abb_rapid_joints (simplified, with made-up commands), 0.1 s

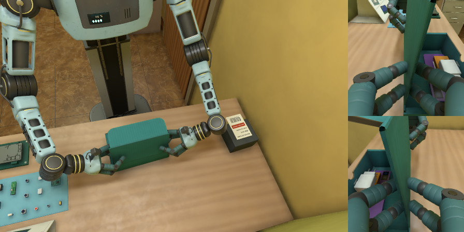R joints 20 27 -22 73 97 -75 1, 490 -114 119, 5 90 -44, 100 -5 0, 4, tips 18 -12 128, 19 8 128, -19 10 129, -19 -7 130. L joints 32 15 -25 56 90 -82 -5, 509 50 119, -10 -89 -44, -99 11 0, 3, tips 18 15 128, 19 -4 129, -19 -7 129, -19 9 130. Torso joints 757. Base. Camera 791 -126 915, -43 29 -86, 40 91 11
T_ROB_R: MoveAbsJ [19.8,27.3,-21.9,73.0,96.5,-75.2,0.6], v10, fine, tool0;
T_ROB_R: g_MoveTo 3.6;
T_ROB_R: Set_thumb [18.5,-11.7,128.2];
T_ROB_R: Set_index [18.6,8.1,127.7];
T_ROB_R: Set_middle [-18.6,10.1,128.8];
T_ROB_R: Set_ring [-18.6,-7.0,129.6];
T_ROB_L: MoveAbsJ [32.4,14.7,-25.1,55.6,89.9,-82.1,-5.2], v10, fine, tool0;
T_ROB_L: g_MoveTo 2.7;
T_ROB_L: Set_thumb [18.3,14.8,127.8];
T_ROB_L: Set_index [18.6,-4.1,128.5];
T_ROB_L: Set_middle [-18.6,-6.6,128.8];
T_ROB_L: Set_ring [-18.6,9.2,130.4];
Set_torso [757.4];
Set_base [0.0,0.0,0.0];

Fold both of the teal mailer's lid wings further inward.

T_ROB_R: MoveAbsJ [19.8,27.3,-21.9,72.9,96.5,-75.1,0.6], v10, fine, tool0;
T_ROB_R: g_MoveTo 7.8;
T_ROB_R: Set_thumb [18.5,-14.7,128.3];
T_ROB_R: Set_index [18.6,11.2,127.7];
T_ROB_R: Set_middle [-18.6,13.2,128.8];
T_ROB_R: Set_ring [-18.6,-10.0,129.6];
T_ROB_L: MoveAbsJ [32.3,14.7,-25.0,55.7,90.0,-82.2,-5.4], v10, fine, tool0;
T_ROB_L: g_MoveTo 6.8;
T_ROB_L: Set_thumb [18.3,17.8,127.8];
T_ROB_L: Set_index [18.6,-7.2,128.5];
T_ROB_L: Set_middle [-18.6,-9.7,128.8];
T_ROB_L: Set_ring [-18.6,12.3,130.4];
Set_base [0.1,0.1,0.0];
